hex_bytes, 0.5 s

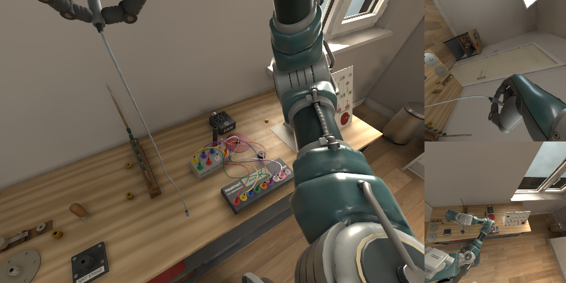R -136 79 255, -47 79 39, -84 -27 -47, 1, tips 17 35 106, 18 57 108, 7 45 62, -10 43 56, -22 41 51. Base. Camera 740, 0 76 65, 100 0 0

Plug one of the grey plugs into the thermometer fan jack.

83B93569B88E7D58A2FFF7F47E780D7F480C80D800800800800800800800800800800800800
